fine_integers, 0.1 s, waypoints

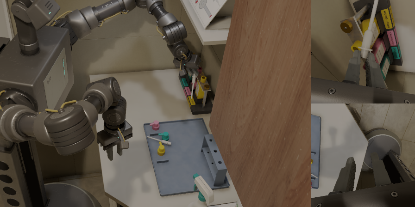R 401 -204 275, 0 0 -100, -68 -73 0, 28. L 629 391 220, 42 34 -84, -90 29 -33, 11. Base. Camera 619 -1077 1327, -8 74 -67, 99 16 6
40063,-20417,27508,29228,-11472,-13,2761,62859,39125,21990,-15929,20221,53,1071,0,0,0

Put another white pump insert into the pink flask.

40046,-20382,27487,29225,-11469,18,2761,63203,43233,25990,-13158,19704,1900,748,-7,0,1
